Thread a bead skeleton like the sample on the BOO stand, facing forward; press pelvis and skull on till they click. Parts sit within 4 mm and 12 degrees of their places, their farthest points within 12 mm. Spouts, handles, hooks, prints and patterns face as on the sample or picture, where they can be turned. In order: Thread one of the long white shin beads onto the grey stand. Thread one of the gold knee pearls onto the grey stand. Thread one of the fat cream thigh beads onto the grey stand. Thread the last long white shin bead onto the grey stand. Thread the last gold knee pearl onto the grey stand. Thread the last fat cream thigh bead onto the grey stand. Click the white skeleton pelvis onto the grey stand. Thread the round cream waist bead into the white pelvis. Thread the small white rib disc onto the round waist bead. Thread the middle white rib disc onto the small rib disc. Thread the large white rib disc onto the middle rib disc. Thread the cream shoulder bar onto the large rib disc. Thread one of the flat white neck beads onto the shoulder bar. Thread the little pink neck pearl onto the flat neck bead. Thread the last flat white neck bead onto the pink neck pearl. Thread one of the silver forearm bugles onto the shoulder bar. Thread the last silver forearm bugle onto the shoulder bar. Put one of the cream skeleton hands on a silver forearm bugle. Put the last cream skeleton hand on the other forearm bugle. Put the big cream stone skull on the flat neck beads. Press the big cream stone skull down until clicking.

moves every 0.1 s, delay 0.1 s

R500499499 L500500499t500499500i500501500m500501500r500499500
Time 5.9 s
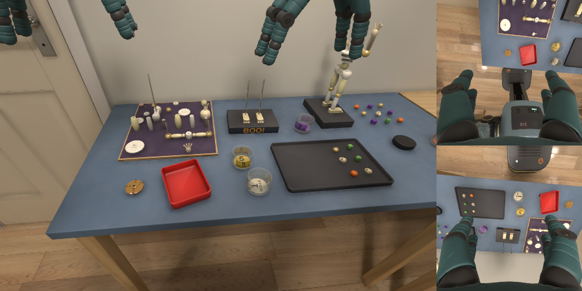C542 R534526332500600500401500483112t519434631i519566631m481566631r481434631e577498275 L455517324500600500598500517112t519566631i519434631m481434631r481566631e433500261 E490541

R505500496 L497502500501501500500t500488500i500512500m500512500r500488500
R513500493e515505500 L494506501503503501500
R525500487e529511499 L489516502508508501500t500489500i500511500m500511500r500489500
R536499482e540517498 L486527503515515501500t500489500i500511500m500511500r500489500e453499477
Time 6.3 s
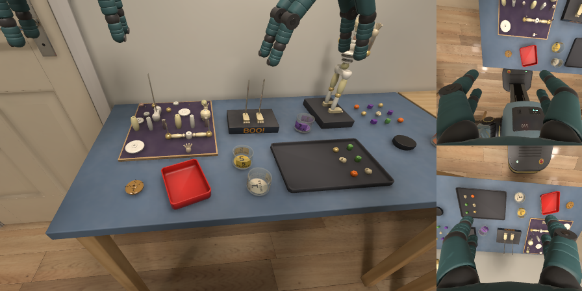C542 R536526331500600500401500483112t519434631i519566631m481566631r481434631e578498274 L454518325500600502599500516095t519555631i519444631m481444631r481556631e432499260 E490541

R542499479e545522497 L485535503521521500500t500489500i500511500m500511500r500489500e435507473
R543499479e542523497 L485539502525525499500t500489500i500511500m500511500r500489500e424519474
R537499482e534520495 L485538501528527498500t500489500i500511500m500511500r500489500e423528473
R530499486e524513493 L485538500528529496500t500489500i500511500m500511500r500489500
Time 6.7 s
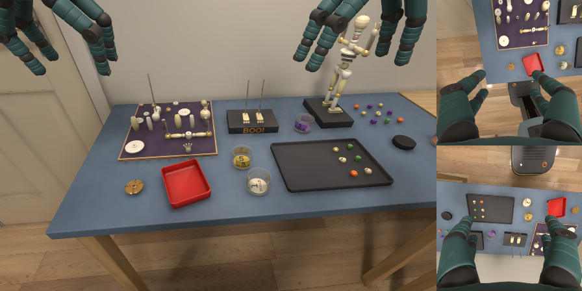C542 R548526325499600501401500483112t519434631i519566631m481566631r481434631e591504273 L449529327502597523600500494071t519542631i519456631m481456631r481544631e415500253 E490541

R520499490e514507493 L485537499528529493500t500489500i500511500m500511500r500489500
L485537499527529491500t500488500i500511500m500511500r500489500
R504500496 L484538499526529489500t500488500i500512500m500512500r500488500
R501500498 L483539499525529487500t500488500i500512500m500512500r500488500
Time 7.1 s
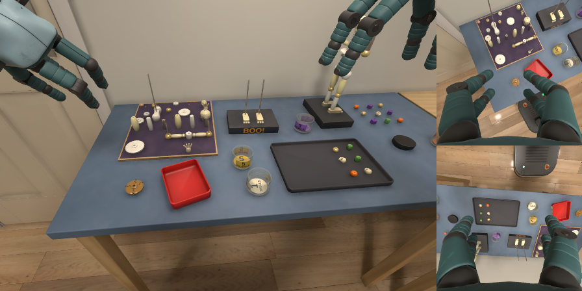C542 R555526323500600500401500483112t519434631i519566631m481566631r481434631e598508271 L444541328520585548593500463044t519528632i519468632m481468632r481532632e392513244 E490541

L481542500524529485500t500494499i500512499m500512499r500488499
L479545501523528483500t500496499i500506499m500506499r500494499
L478547502520525484500t500497499
L478547503517521485500t500491497i500511496m500511496r500489496
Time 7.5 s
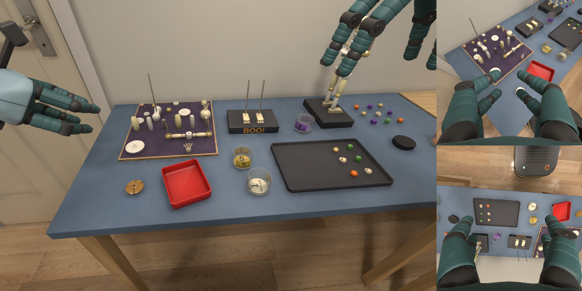C542 R555526322500600500401500483112t519434631i519566631m481566631r481434631e598508271 L440552329546569557578499438025t519520631i519479631m481479631r481521631e377534234 E490541

L481542503512515489500t500499500i500502500m500502500r500498500
L486535503t500492497i500515495m500515495r500485495
L492524502t500504502i500497502m500497502r500503502
hold
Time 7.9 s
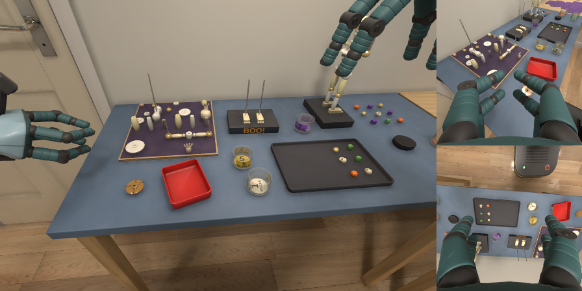C542 R555526322500600500401500483112t519434631i519566631m481566631r481434631e598508271 L435566330565552555565499424013t519515629i519486629m481486629r481515629e374548228 E490541

hold
L500501499
hold
hold
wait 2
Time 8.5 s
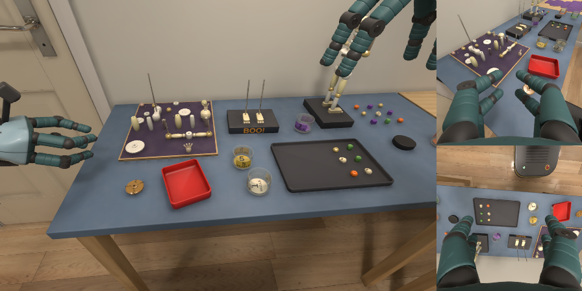C542 R555526322500600500401500483112t519434631i519566631m481566631r481434631e598508271 L434569330566552555564500423020t519518631i519482631m481482631r481518631e373549228 E490541

L501499499
R501499498 L501499498
hold
hold
L501499499
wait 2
B501500499
B505501491
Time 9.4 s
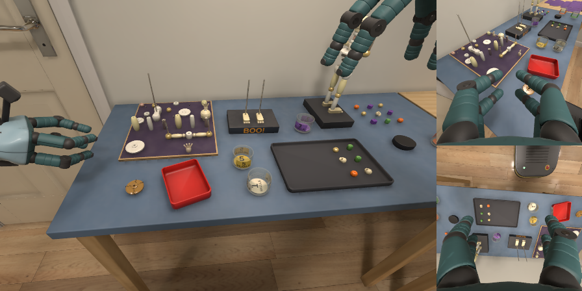C542 R555526322500600500401500483112t519434631i519566631m481566631r481434631e598508271 L434569330566552555564500423020t519518631i519482631m481482631r481518631e373549228 E490541

B513503476
B522504459
B529505446
B534506436
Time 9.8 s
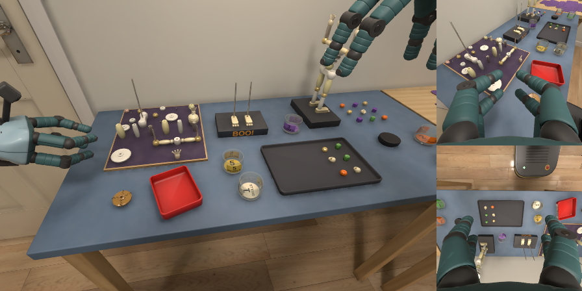C541 R557525324500600500401500485112t519434631i519566631m481566631r481434631e598507272 L435568334567551553562500422020t519518631i519482631m481482631r481518631e373548230 E490541

B538506430
B539506428
B538506430
B534506436
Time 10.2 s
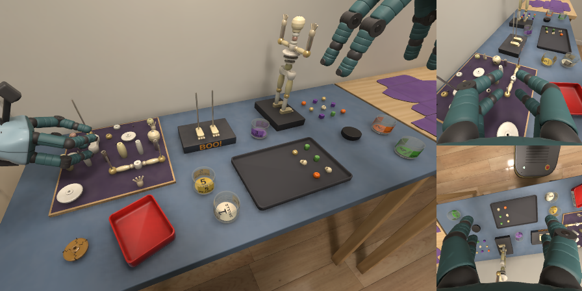C541 R554524320500600500401500486112t519434631i519566631m481566631r481434631e595506268 L433568331567552553562500421020t519518631i519482631m481482631r481518631e370547225 E490541

B529505447
B521504460
B513502475
hold
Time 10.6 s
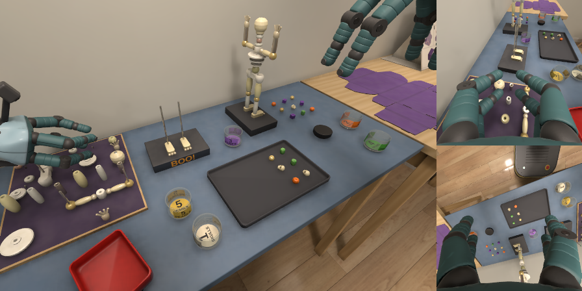C542 R555524321500600500401500484112t519434631i519566631m481566631r481434631e597506269 L433568329566552554564500423020t519518631i519482631m481482631r481518631e372548225 E490541

hold
hold
hold
hold
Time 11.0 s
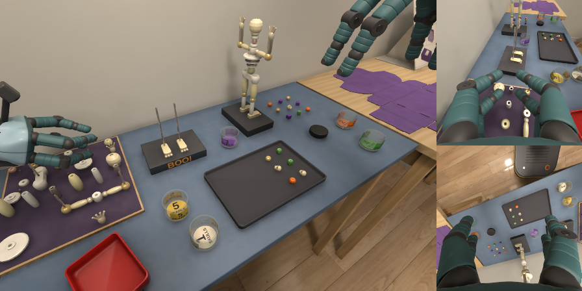C541 R551526323500600500402500482112t519434631i519566631m481566631r481434631e595508272 L430569330566551555564500424020t519518631i519482631m481482631r481518631e370549228 E490541

hold
hold
hold
E512498
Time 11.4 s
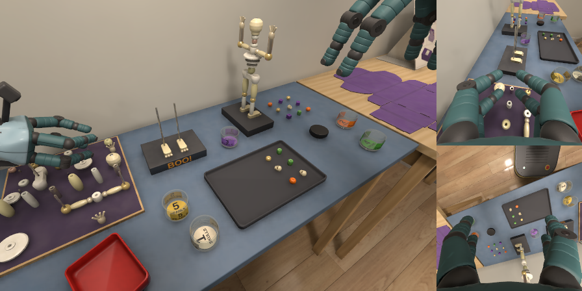C542 R554524321500600500402500483112t519434631i519566631m481566631r481434631e597506269 L432568328566552555564500423020t519518631i519482631m481482631r481518631e372548226 E490541

E538495
E571490
E594487
E600487
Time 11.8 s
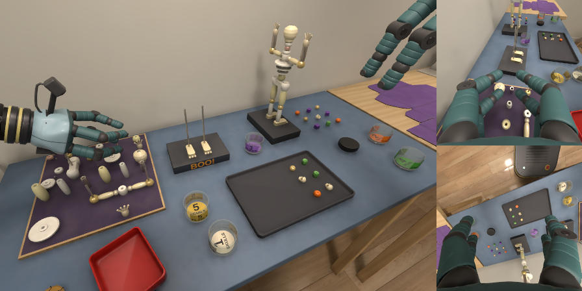C540 R566528315500600500400500495112t519434631i519566631m481566631r481434631e602510259 L446571338572552546554500416020t519518631i519482631m481482631r481518631e374551244 E500540

E583489
hold
hold
hold
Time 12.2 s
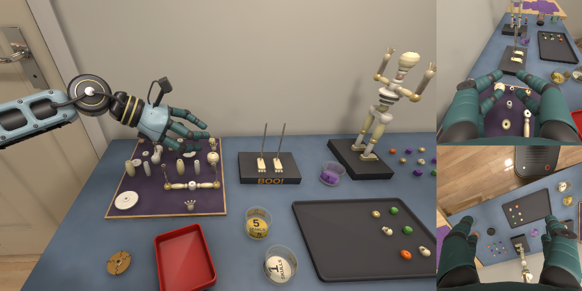C537 R594524286500600500405500532112t519434631i519566631m481566631r481434631e608506220 L491568350584552517520500402020t519518631i519482631m481482631r481518631e389548289 E519537

hold
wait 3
L498502500
L497505500
L497511500
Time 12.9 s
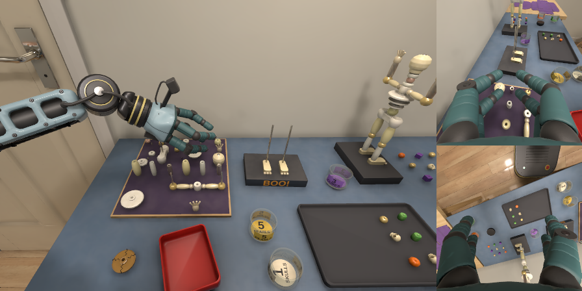C537 R596524283500600500406500534112t519434631i519566631m481566631r481434631e607506217 L494568351584552515517500401020t519518631i519482631m481482631r481518631e391548292 E520537

L498516500500499500500
L499513499
L499508499
hold
